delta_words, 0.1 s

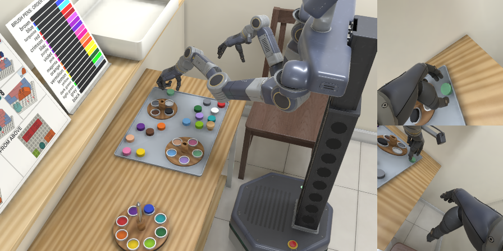R 211 1239 1747, 0 100 0, -95 0 31, 96, tips 15 -12 123, 21 106 124, 4 106 125, -13 107 122, -28 104 102. L -83 1312 1611, 0 100 0, 98 0 -18, 52, tips 15 -13 124, 24 -80 125, 6 -80 125, -10 -40 66, -21 -39 60. Base. Camera 1357, 0 70 72, 100 0 0

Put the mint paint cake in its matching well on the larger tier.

R right 0 L down 3 close 4t500495500i500504500m500504500r500500500l500500500 B500500500
